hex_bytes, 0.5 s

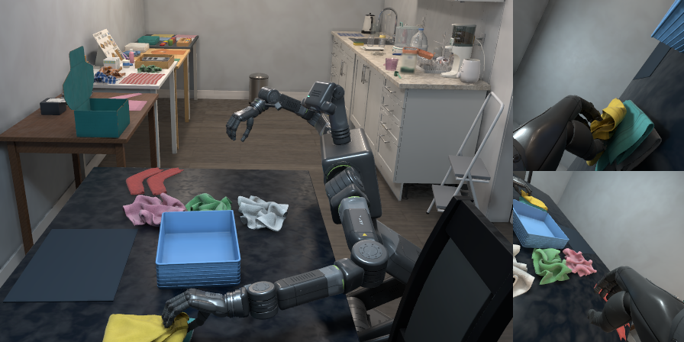R -58 648 1990, -25 95 -18, -78 -31 -54, 31, tips 15 24 124, 21 70 125, 4 70 125, -13 71 122, -28 72 109. L -178 803 1003, -70 67 -25, 72 67 -19, 23, tips 13 -28 123, 21 -66 124, 5 -67 125, -13 -63 122, -27 -66 110. Base. Camera 1632, 1 37 93, 100 -2 0

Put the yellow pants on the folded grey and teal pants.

800800800800800800ACB80080080080080080080080080080080080080080080089384678E72E812896FFF8187547D18008777F37FF8477F480081B801801819800800800800
